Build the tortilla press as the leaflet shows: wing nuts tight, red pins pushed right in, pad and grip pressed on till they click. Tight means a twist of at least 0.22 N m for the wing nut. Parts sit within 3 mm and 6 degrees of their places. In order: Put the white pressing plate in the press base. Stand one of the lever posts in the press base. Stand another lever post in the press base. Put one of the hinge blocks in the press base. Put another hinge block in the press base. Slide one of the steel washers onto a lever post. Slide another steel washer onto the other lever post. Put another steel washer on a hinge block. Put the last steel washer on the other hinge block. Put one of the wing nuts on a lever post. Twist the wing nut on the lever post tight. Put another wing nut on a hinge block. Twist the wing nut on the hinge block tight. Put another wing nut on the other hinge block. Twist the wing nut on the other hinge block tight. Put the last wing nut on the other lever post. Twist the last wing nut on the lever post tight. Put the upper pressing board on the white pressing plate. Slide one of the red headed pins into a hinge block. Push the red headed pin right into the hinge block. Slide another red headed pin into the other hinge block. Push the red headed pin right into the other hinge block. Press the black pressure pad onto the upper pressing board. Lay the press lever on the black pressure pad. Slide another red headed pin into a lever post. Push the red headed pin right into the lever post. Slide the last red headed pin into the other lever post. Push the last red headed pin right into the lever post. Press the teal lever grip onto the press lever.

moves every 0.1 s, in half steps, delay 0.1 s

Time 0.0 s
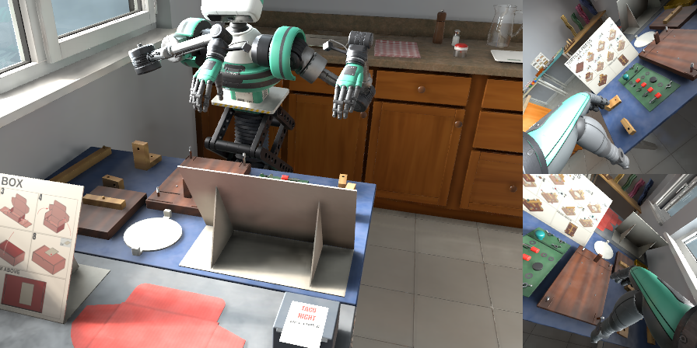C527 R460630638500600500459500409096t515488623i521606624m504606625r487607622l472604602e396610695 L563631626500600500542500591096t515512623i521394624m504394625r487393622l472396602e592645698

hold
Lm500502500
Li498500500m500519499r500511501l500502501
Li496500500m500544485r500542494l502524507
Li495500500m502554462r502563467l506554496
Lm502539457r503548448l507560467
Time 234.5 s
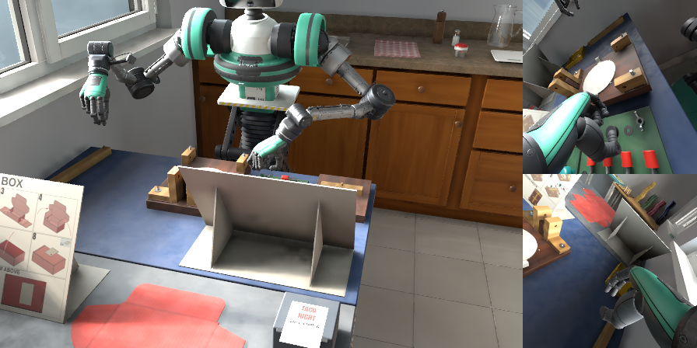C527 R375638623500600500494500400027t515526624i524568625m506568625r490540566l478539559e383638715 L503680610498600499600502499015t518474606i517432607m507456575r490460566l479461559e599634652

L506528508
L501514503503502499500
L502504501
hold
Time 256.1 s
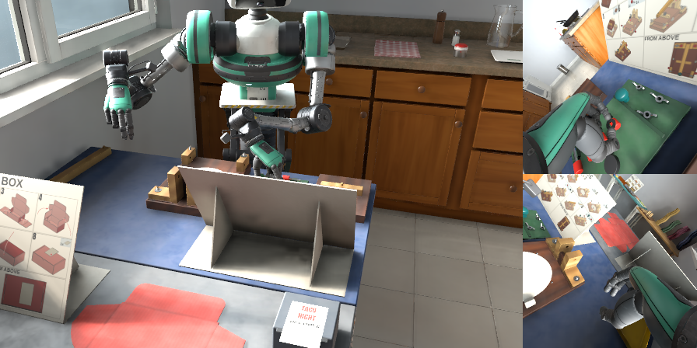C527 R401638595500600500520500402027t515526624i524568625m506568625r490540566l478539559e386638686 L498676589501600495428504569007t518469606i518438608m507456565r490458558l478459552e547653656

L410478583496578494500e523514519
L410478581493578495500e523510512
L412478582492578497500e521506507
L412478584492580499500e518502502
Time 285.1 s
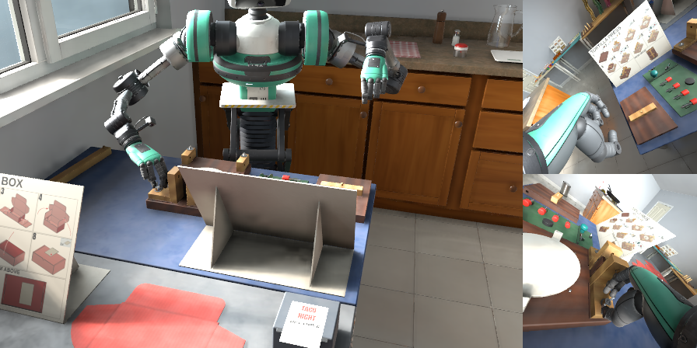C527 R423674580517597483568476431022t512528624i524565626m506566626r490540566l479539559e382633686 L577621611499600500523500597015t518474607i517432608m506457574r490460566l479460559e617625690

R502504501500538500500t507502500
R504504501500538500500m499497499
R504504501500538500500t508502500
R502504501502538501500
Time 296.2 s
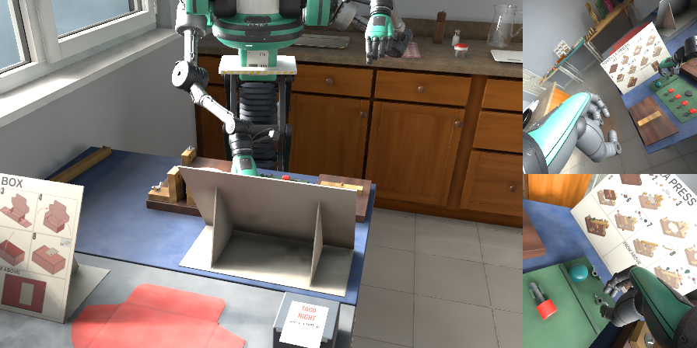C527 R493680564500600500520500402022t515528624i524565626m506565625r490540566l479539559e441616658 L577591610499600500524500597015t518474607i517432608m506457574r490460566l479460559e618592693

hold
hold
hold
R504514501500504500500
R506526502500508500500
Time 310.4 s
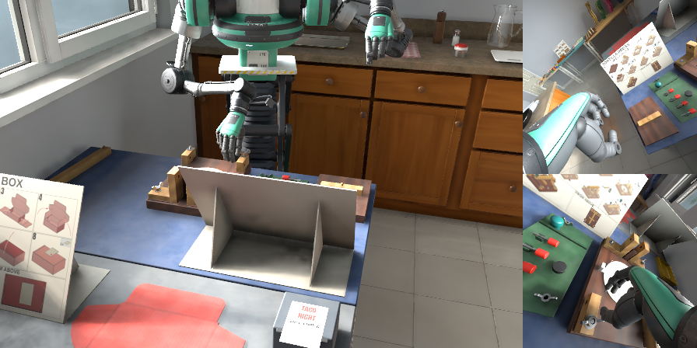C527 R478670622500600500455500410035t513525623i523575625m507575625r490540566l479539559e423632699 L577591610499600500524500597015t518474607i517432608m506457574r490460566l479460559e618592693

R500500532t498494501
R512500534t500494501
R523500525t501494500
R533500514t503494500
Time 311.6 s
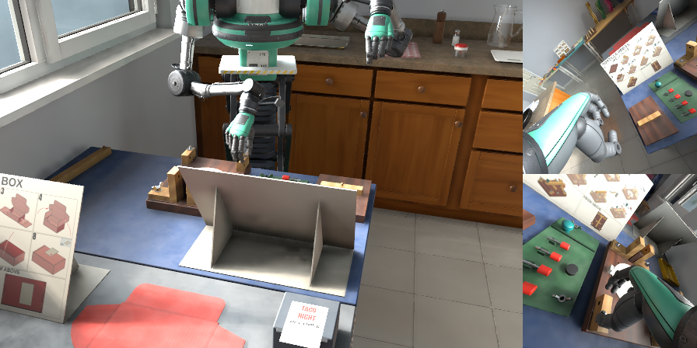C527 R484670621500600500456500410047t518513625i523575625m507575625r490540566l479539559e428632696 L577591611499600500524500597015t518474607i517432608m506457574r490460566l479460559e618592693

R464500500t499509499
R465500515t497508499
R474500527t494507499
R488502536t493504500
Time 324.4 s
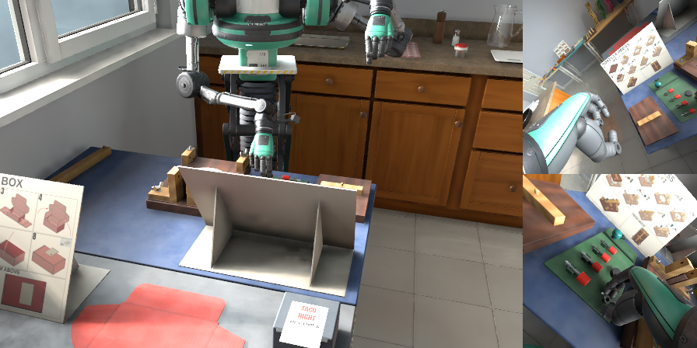C527 R505686619500600500489500401016t514530625i524560626m506561625r490540567l479539560e438633695 L577591611499600500524500597015t518474607i517432608m506457574r490460566l479460559e618592693

Rt501507500i500494500m500496501
Rt501508499i500494500m500495500
Rt501509499i500494500m500494500
Rt501508498i499498499m500498499r500500499
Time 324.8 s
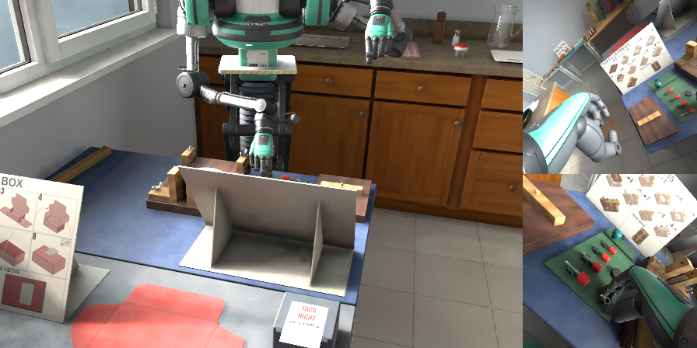C527 R505686619501600500489500401009t514531626i524554627m507557626r490540567l479539560e438633695 L577591611499600500524500597015t518474607i517432608m506457574r490460566l479460559e618592693

Rt501512496i499497497m500496497r500500498l500500498
Rt502517494i498496497m499495496r500500497
Rr500500497l501500497
Rm499494497r500500497
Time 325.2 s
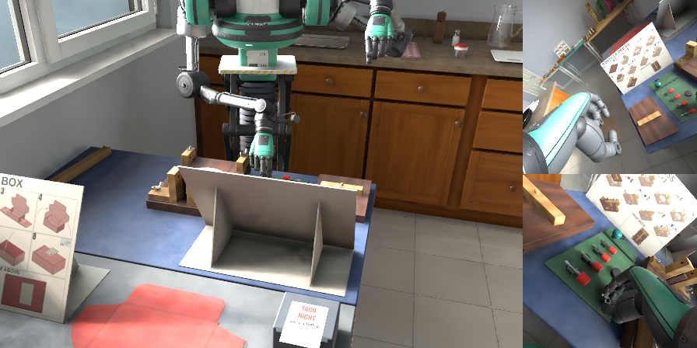C527 R505687619500600500489500401007t515534625i524554625m506557625r490540564l479539557e438633695 L577591611499600500524500597015t518474607i517432608m506457574r490460566l479460559e618592693

Rt501514496i499495498m500493497r500500497l501501497
Rt501513496i499494498r500500497
hold
Rr500501497l500500498
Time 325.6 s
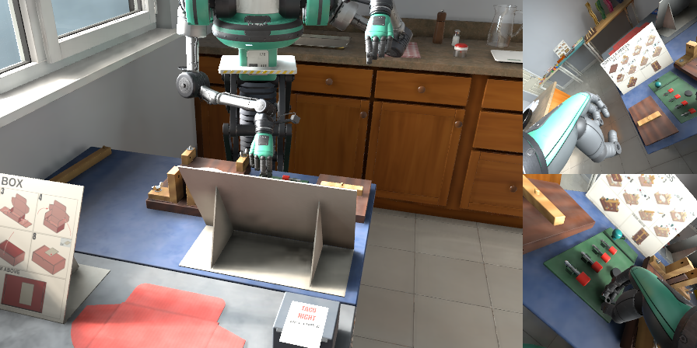C527 R505687619500600500489500401007t515534625i524554625m506557625r490540560l479540555e438633695 L577591611499600500524500597015t518474607i517432608m506457574r490460566l479460559e618592693

R498500499
R498482499
R498458499t500511497i499496498r500501498l500501498
R500428500t500510498i499497499m500494498
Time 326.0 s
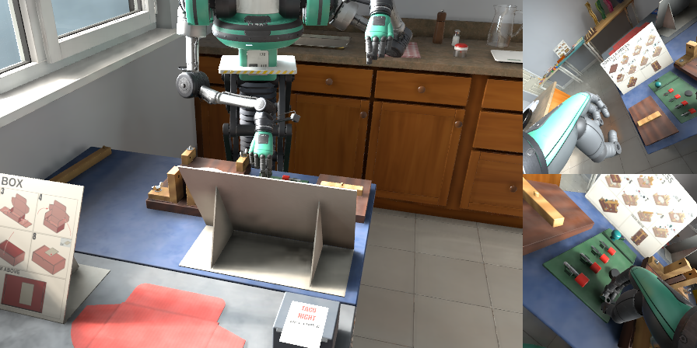C527 R505682619500600500489500401007t515534625i524554625m506557625r490541558l479540552e437633695 L577591610499600500524500597015t518474607i517432608m506457574r490460566l479460559e618592693

R502406501r499501499e498498487
R502398501t500511497r499502499e502496482
R500404500t500512496i499495498m499493496l500501500e508496482
R500424500t501513496m499492496e512498485
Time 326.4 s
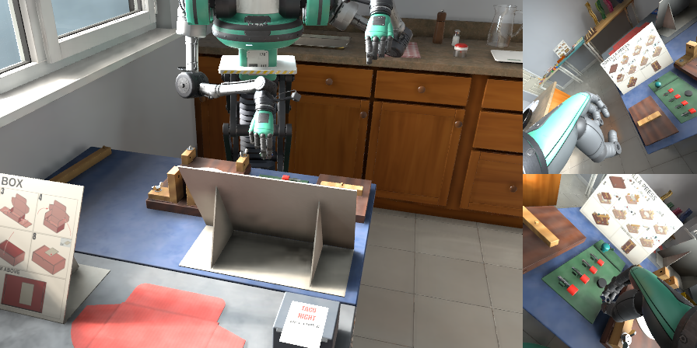C527 R505662619501600499489499401007t514534625i524554625m507558626r490543556l478541551e438633692 L577591611499600500524500597015t518474607i517432608m506457574r490460566l479460559e618592693

R500448500e509498486
R500470500
R500484500t500510497i499497499m500494497
R500494500
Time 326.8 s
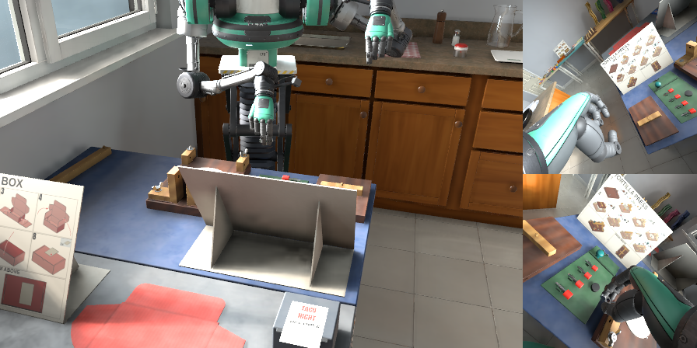C527 R505655619500600500489500401007t514534625i524554625m506558626r490543556l478542551e439632690 L577591611499600500524500597015t518474607i517432608m506457574r490460566l479460559e618592693

hold
hold
hold
B500500497
B500500487
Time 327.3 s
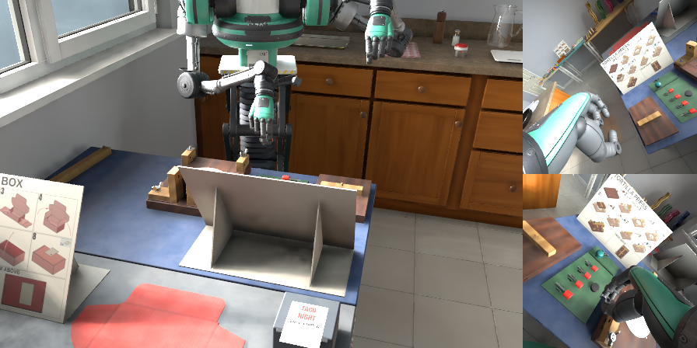C527 R504654619500600500489500401007t514534625i524554625m507558625r490543556l478542551e439632690 L577591610499600500524500597015t518474607i517432608m506457574r490460566l479460559e617592692

B500500472
B500500458
B500500447
B500500438
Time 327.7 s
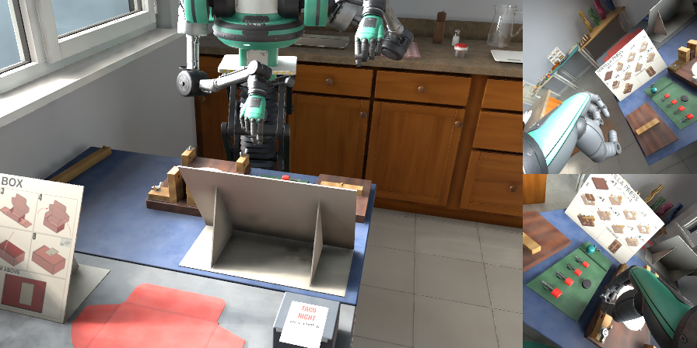C527 R494654619500600500477500403007t514534625i524554625m507558625r490543556l478542551e437632697 L565591602499600500535500594015t518474607i517432608m506457574r490460566l479460559e615592679

B501500430
B501500427
B500501427
B500501430
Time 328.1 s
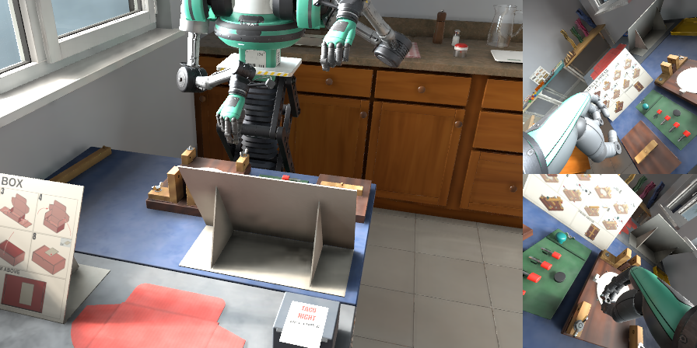C527 R474654621500600500457500410007t514534625i524554625m507558625r490543556l478542551e436632710 L540591590499600501554500584015t518474607i517432608m506457574r490460566l479460559e605592654

B500500435
B500500445
B500500457
B500500470
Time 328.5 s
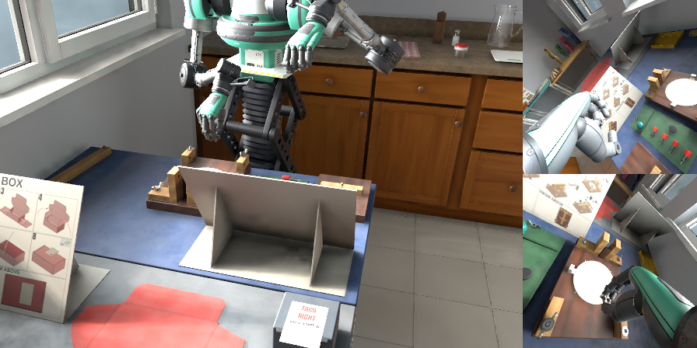C527 R460654626500600500443500418007t514534625i524554625m507558625r490543556l478542551e436632720 L519591584499600501567500574015t518474607i517432608m506457574r490460566l479460559e594592637

B500500485
hold
hold
R496500505500484500500
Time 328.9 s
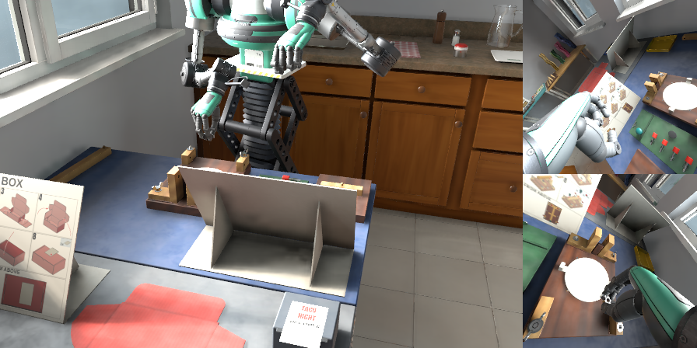C527 R458654627500600500441500419007t514534625i524554625m507558625r490543556l478542551e437632721 L516591584499600501569500572015t518474607i517432608m506457574r490460566l479460559e592592634

R489500509500464500500
R482500515500444500500
R479500518500430500500
R478500520501424498500t501511497i499496499m499492497
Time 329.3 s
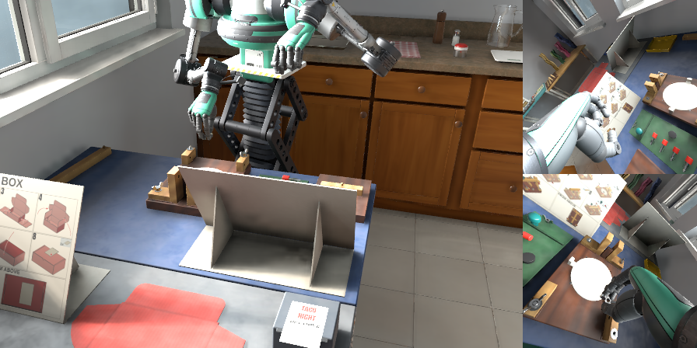C527 R455655630499600500475500403007t514534625i524554625m507558625r490543556l478542551e425630728 L516591584499600501569500572015t518474607i517432608m506457574r490460566l479460559e592592635

R478500520501420498500t501513496
R476502519501420498500i499495498m499491496
R476500519501420498500
R476500519499420497500
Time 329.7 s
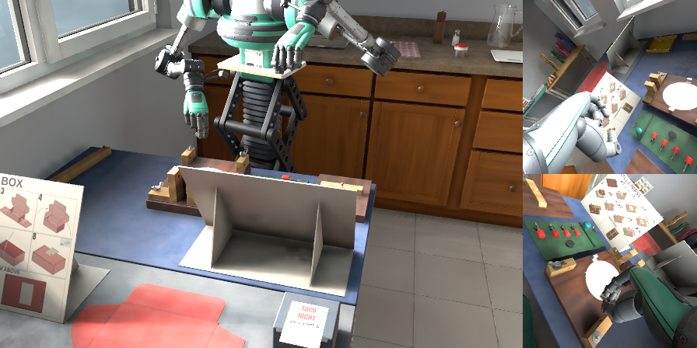C527 R450655634499600500533501406007t514534625i524554625m506558626r490543556l478542551e407622732 L516591584499600501569500572015t518474607i517432608m506457574r490460566l479460559e592592635

R476500519499418497500
R476500519501418498500
R476500519501420498500
R476502519501420498500
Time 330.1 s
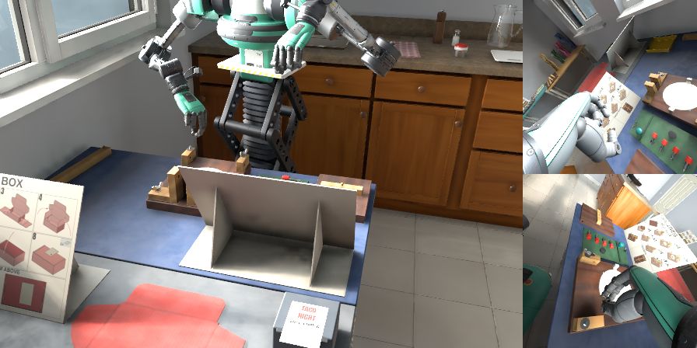C527 R445655638499600499581500441007t514534625i524554625m506558625r490543556l478542551e397613729 L516591584499600501569500572015t518474607i517432608m506457574r490460566l479460559e592592635

R476504519501420498500
R479512518503422499500
R481524517503428499500
R487536512503448499500
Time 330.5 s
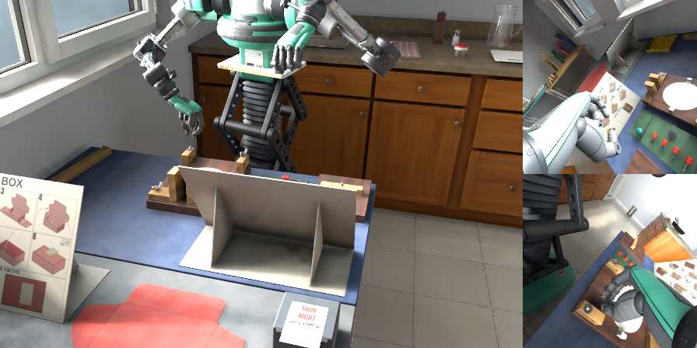C527 R440658642500600499600500493007t514534625i524554625m506558625r490543556l478542551e395610721 L516591584499600501569500572015t518474607i517432608m506457574r490460566l479460559e592592635

R493544508500468500500
R496534505t501511497i499497499m500492497
R497518501500496500500t500509497i499498499m500493497
hold
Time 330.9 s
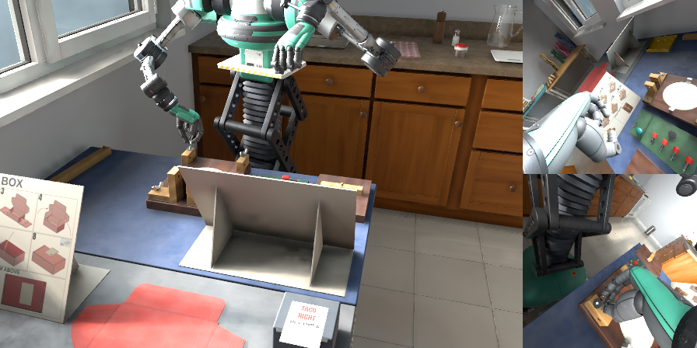C527 R439665643500600499600500508007t514534625i524554625m507558626r490543556l478542551e397611718 L516591584499600501569500572015t518474607i517432608m506457574r490460566l479460559e592592635

R500502500
hold
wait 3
R499502502499500502500
R499506504
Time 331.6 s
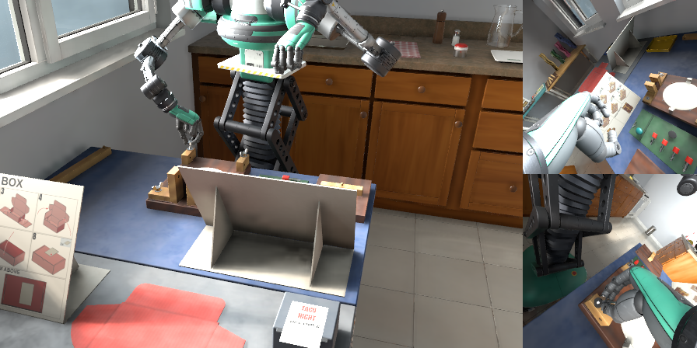C527 R439666643500600499600500508007t514534625i524554625m507558626r490543556l478542551e397612718 L516591584499600501569500572015t518474607i517432608m506457574r490460566l479460559e592592635

R499506504499500504500
R499506504
R499508502
R500508500
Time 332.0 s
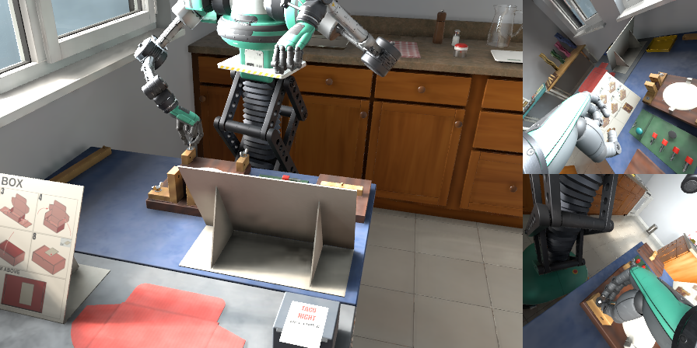C527 R439667644498600499600502508007t514534625i524554625m507558626r490543556l478542551e397612719 L516591584499600501569500572015t518474607i517432608m506457574r490460566l479460559e592592635

R500508500
R500508500
R500508500
R499508502t501511497
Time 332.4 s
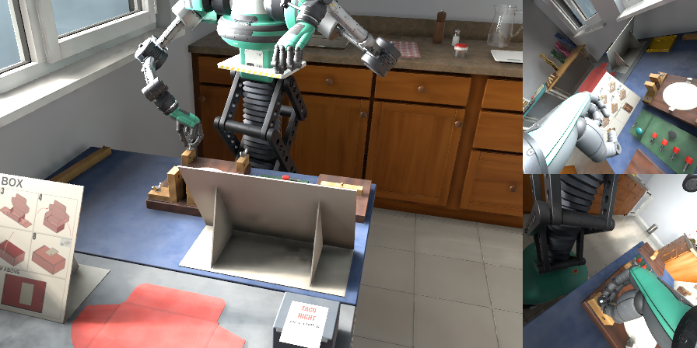C527 R439669644498600499600502508007t514533625i524554625m507557625r490543556l478542551e397612719 L516591584499600501569500572015t518474607i517432608m506457574r490460566l479460559e592592635

R499498502t501513496i500497499m499492496
hold
hold
hold
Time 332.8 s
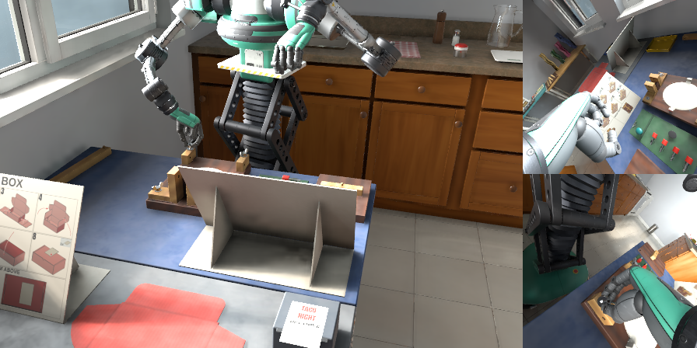C527 R439669644498600499600502508007t514534625i524554625m506557625r490543556l478542551e397612719 L516591584499600501569500572015t518474607i517432608m506457574r490460566l479460559e592592635

hold
hold
Rt501510498i499499500m500493497
R498500499
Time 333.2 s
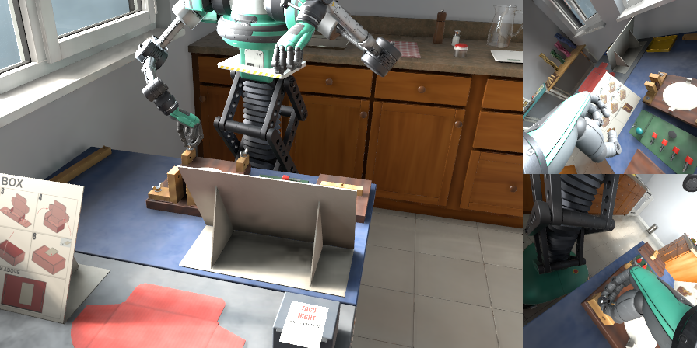C527 R439669644498600499600502508007t514534625i524554625m506557625r490543556l478542551e397612719 L516591584499600501569500572015t518474607i517432608m506457574r490460566l479460559e592592635

R499502497i499498500
R501502498t500510497i499497499
R504502501i499496499
R503502503t499512496m499492496
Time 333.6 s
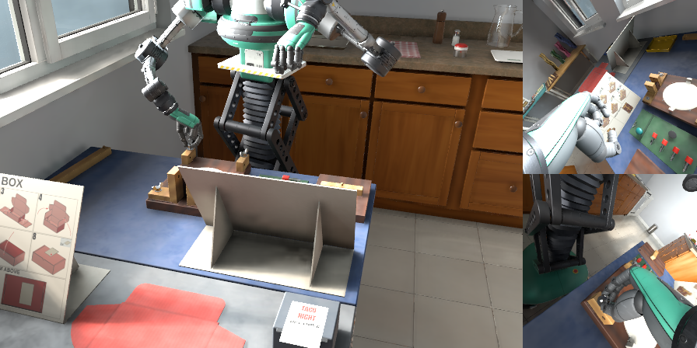C527 R439669644498600499600502508007t515534625i524554625m506557625r490543556l478542551e397612719 L516591584499600501569500572015t518474607i517432608m506457574r490460566l479460559e592592635

R501502504t500513496
R499504504t500514496
R497504503
R500500500
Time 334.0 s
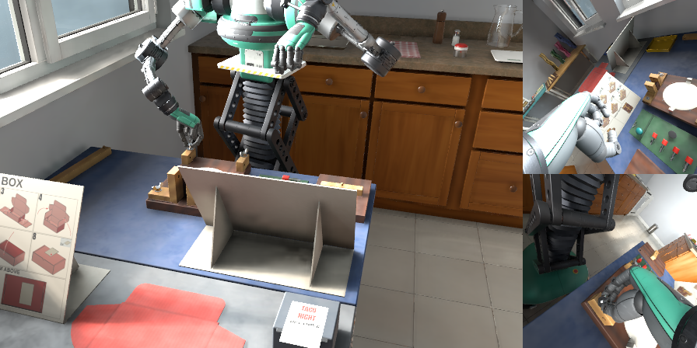C527 R439669644498600498600502508007t514534625i524553625m506557625r490543556l478542551e397612719 L516591584499600501569500572015t518474607i517432608m506457574r490460566l479460559e592592635

R499500502t501513496i499497498
R499502502
hold
hold
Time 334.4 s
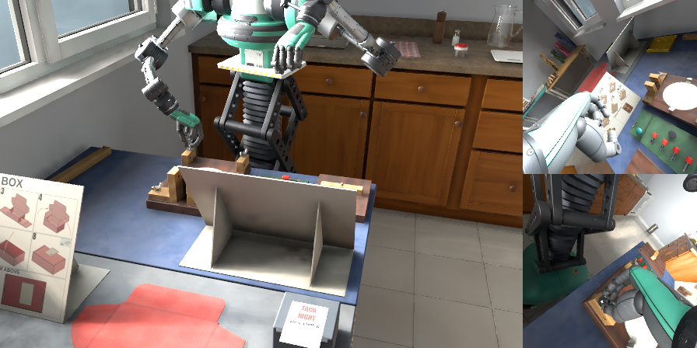C527 R439669644498600499600502508007t514534625i524554625m506558625r490543556l478542551e397612719 L516591584499600501569500572015t518474607i517432608m506457574r490460566l479460559e592592635

hold
R499502502t501512496
R497502501503500499500t500506499i500498500m500496499
R497502501503500497500t500499500i500501500m500501500
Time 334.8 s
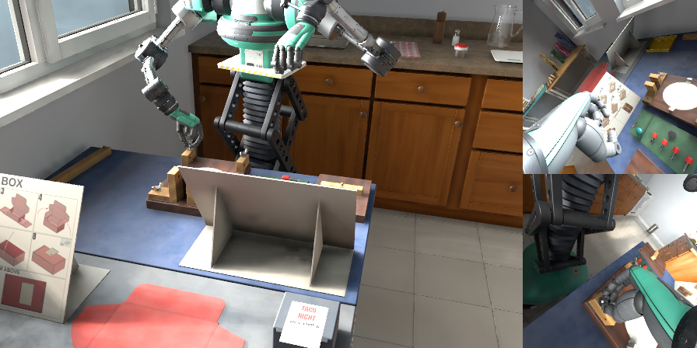C527 R439669644498600499600502508007t514534625i524554625m506558625r490543556l478542551e397612719 L516591584499600501569500572015t518474607i517432608m506457574r490460566l479460559e592592635

R498502499501500496500
R500502500t500499500i500502500m500502500
R503500499t500498500i500502500m500502500
R504500499t500497500i500504500m500503500
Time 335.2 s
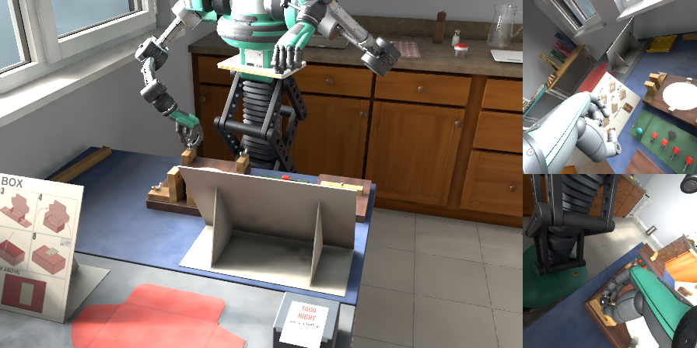C527 R439669644500600500600500508012t514531625i524556625m506560625r490543556l478542551e397612719 L516591584499600501569500572015t518474607i517432608m506457574r490460566l479460559e592592635

Rt500492499i500511500m500508500r500500503l500500502
R503498503t501489499i500516500m500513500r500500504l501498505
R508498513t501490500i500514501r500499504l500499503
R515500524t501495500i500508500r501496505l501498504
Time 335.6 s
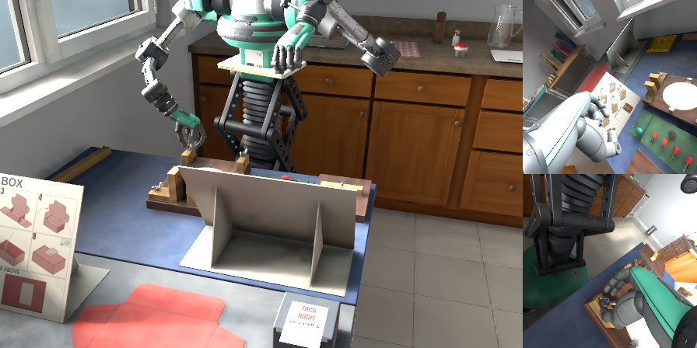C527 R440669645500600500600500508036t515521624i524572625m506572625r490543560l478541555e397613720 L516591584499600501569500572015t518474607i517432608m506457574r490460566l479460559e592592635

R524500527r500497504
R531500519r500499503l501499503
R533500507m501501500r500500502l500500502
R535500497l500500502
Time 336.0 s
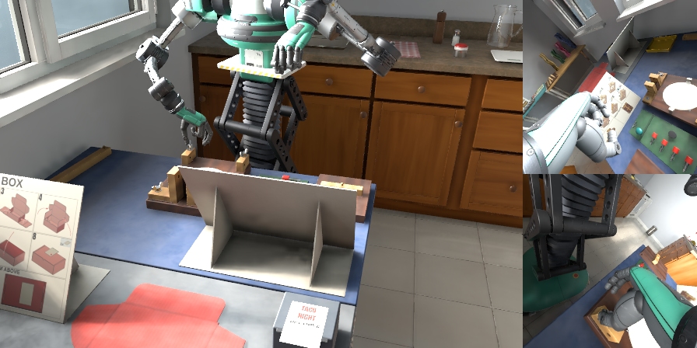C527 R446669649500600500600500508044t514516625i524574625m506574625r490540565l479539558e398614723 L516591584499600501569500572015t518474607i517432608m506457574r490460566l479460559e592592635

R531500485t501504500r500500501
R523500476t500505500
R510500470t499506499
R499498466t498506499
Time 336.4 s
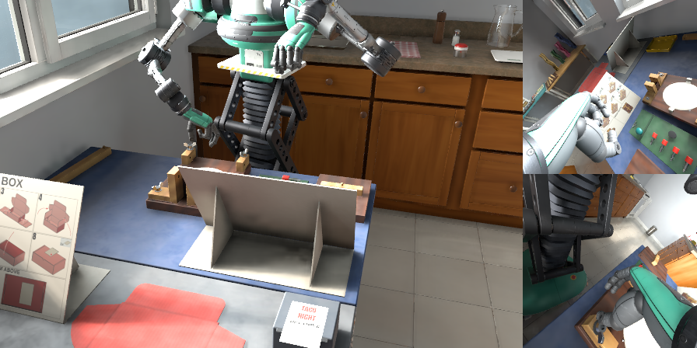C527 R450670646500600500600500508041t518518625i524574625m507575625r490540566l479539560e401615718 L516591584499600501569500572015t518474607i517432608m506457574r490460566l479460559e592592635

R488498468t496504499
R478498473
R470500483t493500500
R466500495t493497500
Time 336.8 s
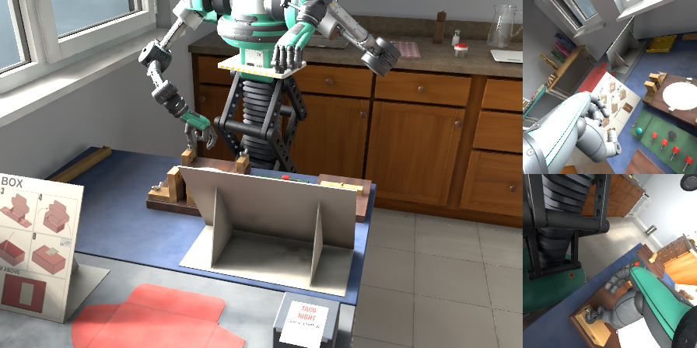C527 R447669641500600500600500508034t516526623i524574625m507575625r490540566l479539560e401614715 L516591584499600501569500572015t518474607i517432608m506457574r490460566l479460559e592592635

R465502509t495494501
R472500520t498493501
R483500530t500492501
R495500532t503494501
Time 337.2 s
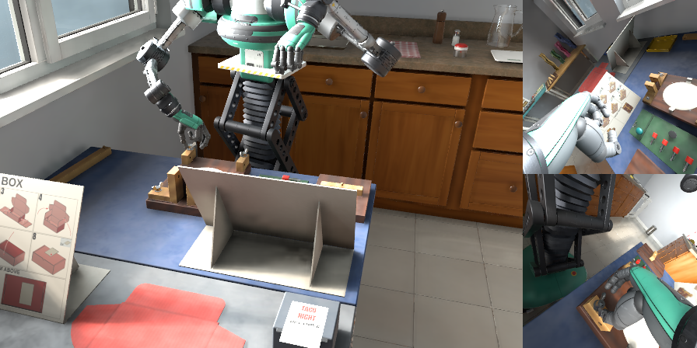C527 R441669644500600500600500508039t510521624i524574625m507575625r490540566l479539560e398613719 L516591584499600501569500572015t518474607i517432608m506457574r490460566l479460559e592592635

R508500530t504495501
R519500526t506498500
R528500518t506500500
R532500507t506503500
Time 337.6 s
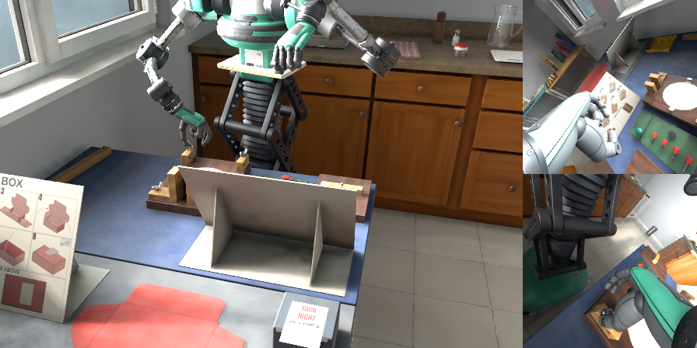C527 R444670649500600500600500508047t513513625i524574625m507575625r490540566l479539560e398614723 L516591584499600501569500572015t518474607i517432608m506457574r490460566l479460559e592592635

R532500494t505505500
R529500483t504507500
R520500473t501509499
R509500467t499509499
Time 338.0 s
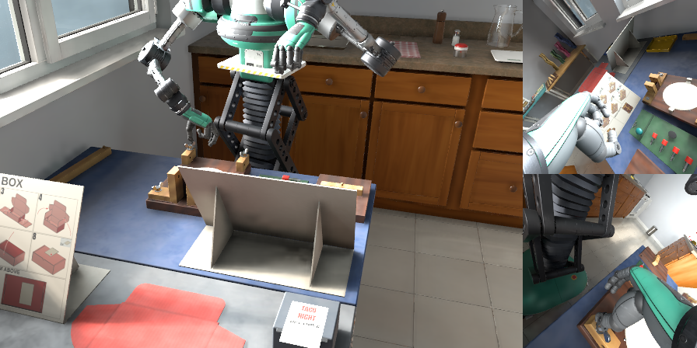C527 R450670647500600500600500508044t520516625i524574625m507575625r490540566l479539560e400615719 L516591584499600501569500572015t518474607i517432608m506457574r490460566l479460559e592592635

R497498467t497508499
R485498469t495505500
R474498476t494503500
R469498485t492500500
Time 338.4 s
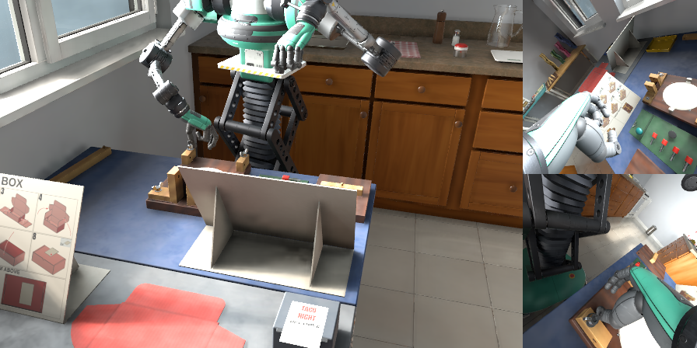C527 R448670642500600500600500508033t521526624i524574625m507575625r490540566l479539560e402615715 L516591584499600501569500572015t518474607i517432608m506457574r490460566l479460559e592592635

R465500496t491496500
R466502507t492492500
R472502520t495490501
R483500530t499490501
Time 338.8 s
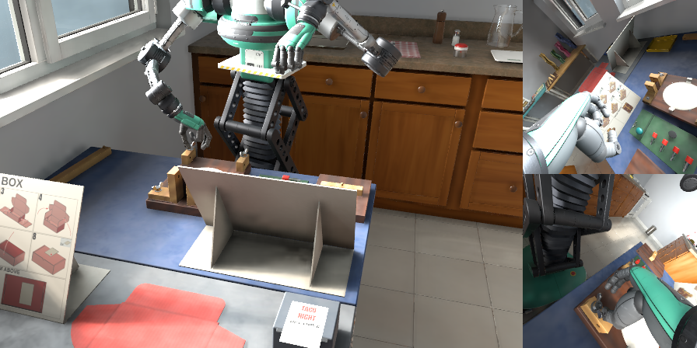C527 R442670643500600500600500508036t510523623i524574625m507575625r490540566l479539560e399614718 L516591583499600501569500572015t518474607i517432608m506457574r490460566l479460559e592592635

R497500533t502492501
R510500531t504495501
R521500524t506498501
R529500514t507501501
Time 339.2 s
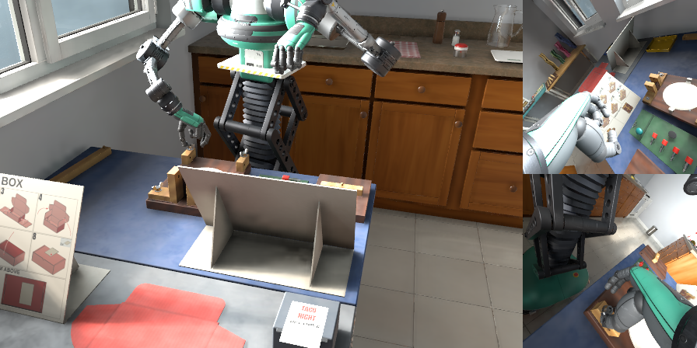C527 R443670649500600500600500508046t510514624i524574625m507575625r490540566l479539560e398614723 L516591584499600501569500572015t518474607i517432608m506457574r490460566l479460559e592592635

R533500503t507503500
R532500494t506506500
R522498493t504508499
R508498494t501509499
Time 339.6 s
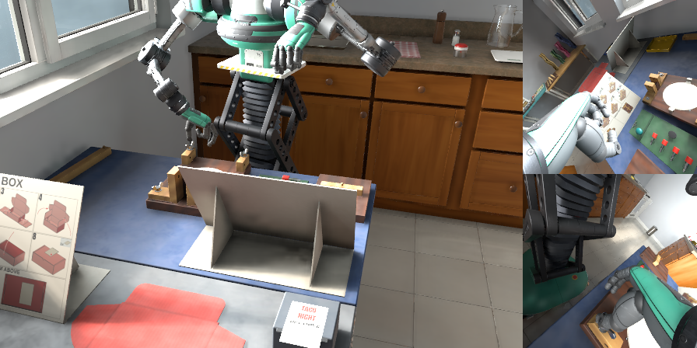C527 R449670649500600500600500508045t518514625i524574625m507575625r490540566l479539560e400615722 L516591584499600501569500572015t518474607i517432608m506457574r490460566l479460559e592592635

Rt499508499
Rt498507499
hold
R504500495t497504500
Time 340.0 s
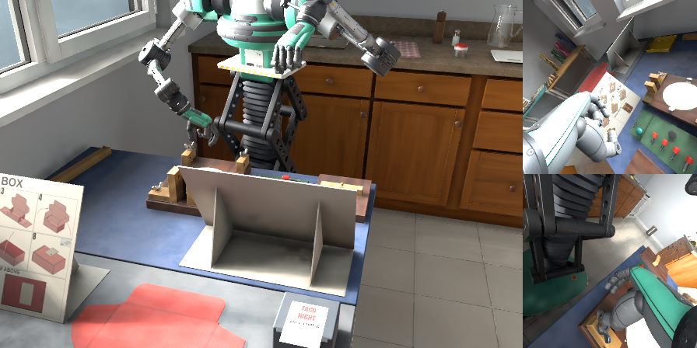C527 R449670648500600500600500508039t518520624i524574625m507575625r490540566l479539560e400615722 L516591584499600501569500572015t518474607i517432608m506457574r490460566l479460559e592592635

R508500484t497503500
R509498474t496503500
R500500468t496502500
R490500469t495501500
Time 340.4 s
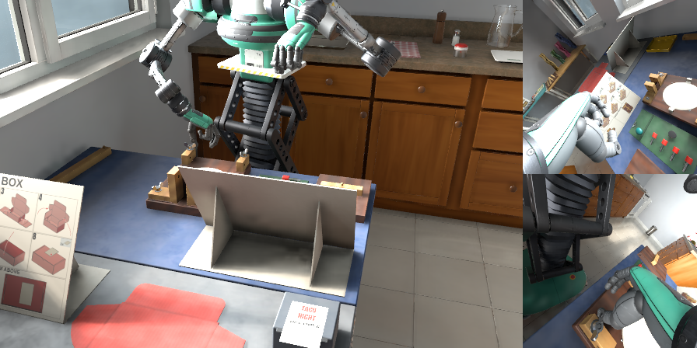C527 R450670644500600500600500508037t518523624i524574625m507575625r490540566l479539560e402615717 L516591584499600501569500572015t518474607i517432608m506457574r490460566l479460559e592592635

R479500474t495499500
R472500484t495497500
R465500496t496495500
R464500507t497494500
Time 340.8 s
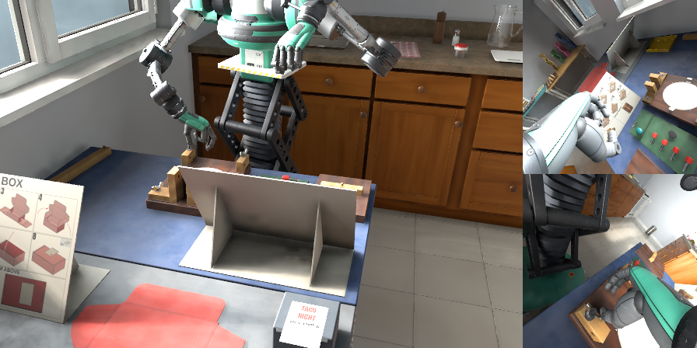C527 R446670640500600500600500508035t513525624i524574625m507575625r490540566l479539560e401614715 L516591584499600501569500572015t518474607i517432608m506457574r490460566l479460559e592592635

R470502519t499493500
R481502530t501494500
R493500533t503495501
R506500532t504496501
